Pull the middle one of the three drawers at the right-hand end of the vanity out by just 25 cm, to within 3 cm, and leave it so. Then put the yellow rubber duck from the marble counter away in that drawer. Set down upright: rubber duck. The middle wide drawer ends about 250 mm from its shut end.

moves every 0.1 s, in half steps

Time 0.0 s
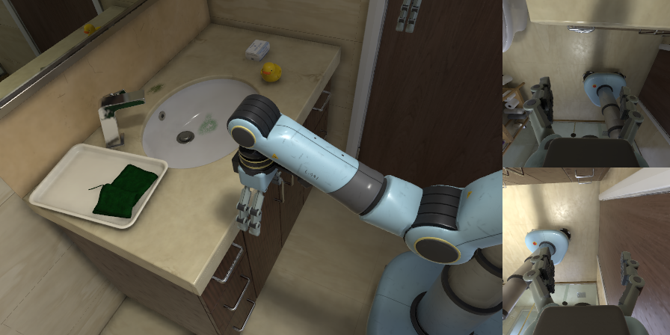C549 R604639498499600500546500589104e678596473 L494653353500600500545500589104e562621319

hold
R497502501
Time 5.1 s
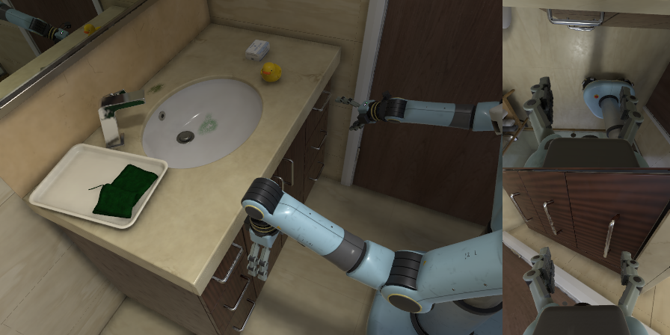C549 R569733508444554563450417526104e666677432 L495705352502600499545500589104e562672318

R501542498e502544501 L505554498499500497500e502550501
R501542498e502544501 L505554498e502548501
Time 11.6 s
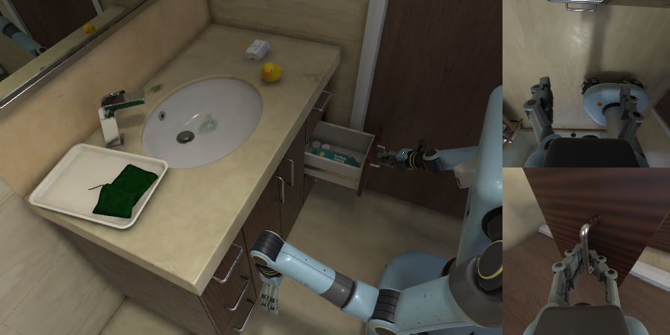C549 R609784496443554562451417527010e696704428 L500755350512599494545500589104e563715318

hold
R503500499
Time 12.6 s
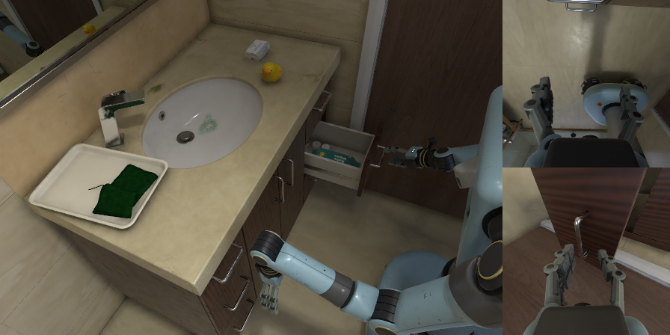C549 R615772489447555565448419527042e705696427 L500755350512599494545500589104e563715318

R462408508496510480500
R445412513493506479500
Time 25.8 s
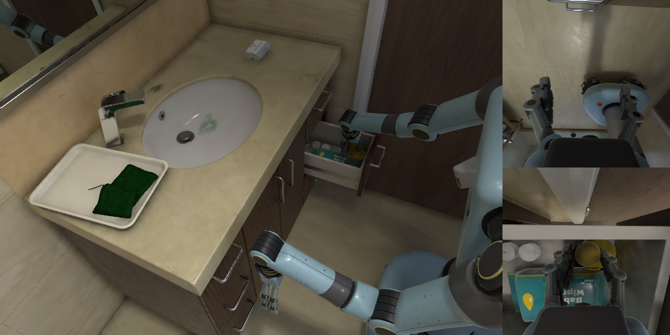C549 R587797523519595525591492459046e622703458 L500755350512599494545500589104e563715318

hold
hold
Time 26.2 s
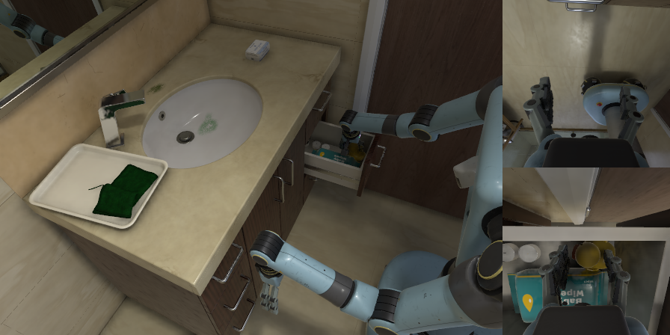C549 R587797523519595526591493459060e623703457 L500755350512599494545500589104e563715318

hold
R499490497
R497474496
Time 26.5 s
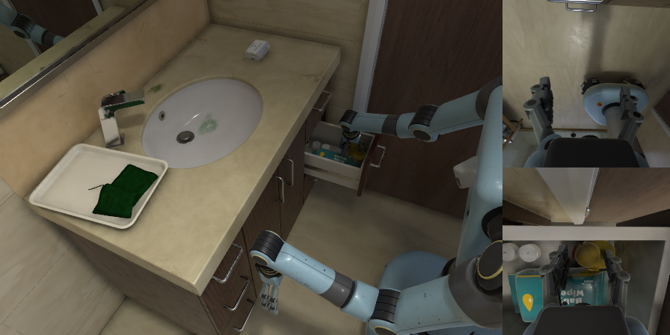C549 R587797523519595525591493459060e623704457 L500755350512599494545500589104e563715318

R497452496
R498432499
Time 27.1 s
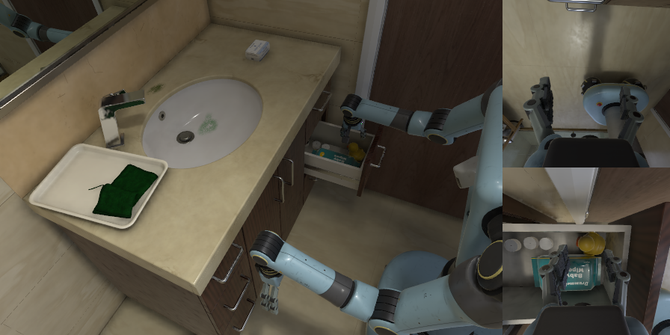C549 R585774520518595526591494459060e636707456 L500755350512599494545500589104e563715318

R479400470
R478400467
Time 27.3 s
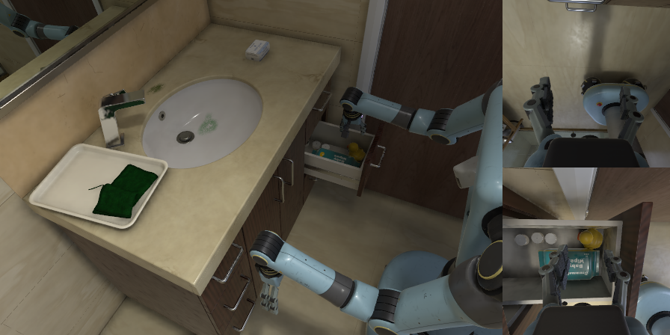C549 R584766518518595526591494459060e638707456 L500755350512599494545500589104e563715318

R483406471499500497519
R491418478
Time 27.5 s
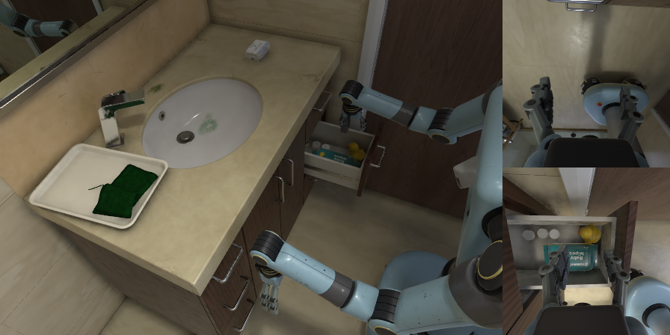C549 R581754514518595526591494459061e638707457 L500755350512599494545500589104e563715318

R500434487498500499540
R508454493498500499537
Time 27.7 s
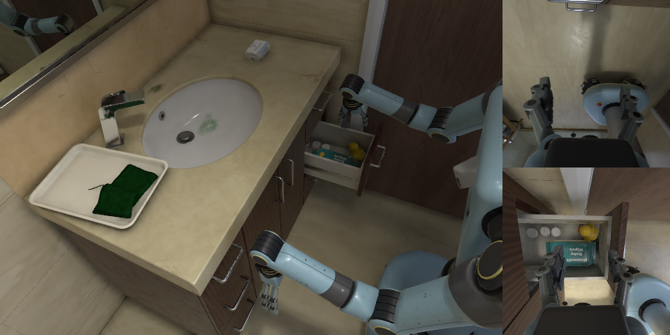C549 R581749513519595526591493459073e638706458 L500755350512599494545500589104e563715318

R508472497
hold
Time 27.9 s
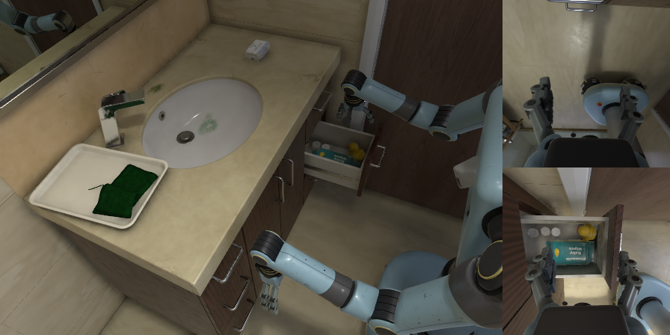C549 R582745512519595526591493459100e639706459 L500755350512599494545500589104e563715318

hold
R502500501
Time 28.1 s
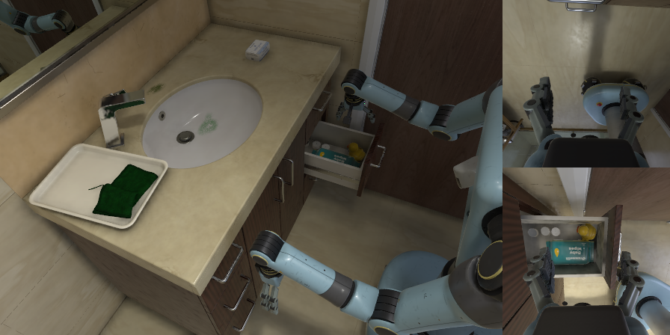C549 R582744512519595526591493459104e639706459 L500755350512599494545500589104e563715318

hold
hold
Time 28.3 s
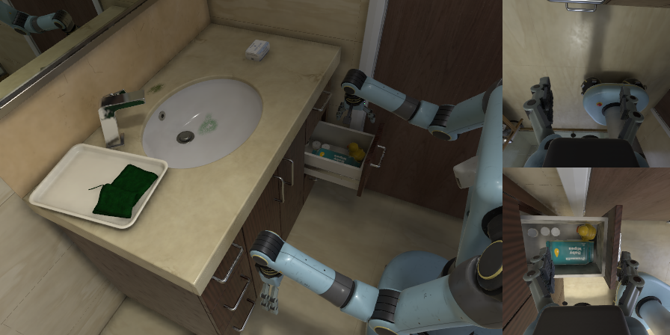C549 R582744512519595525591493459104e639706459 L500755350512599494545500589104e563715318

hold
hold
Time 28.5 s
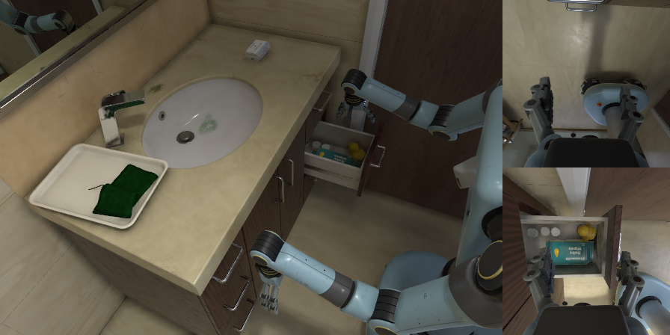C549 R582744512519595525591493459104e639706459 L500755350512599494545500589104e563715318

hold
hold
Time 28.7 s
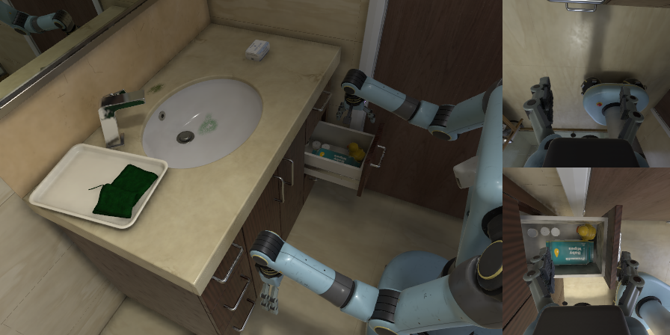C549 R582744512519595525591493459104e639706459 L500755350512599494545500589104e563715318

done
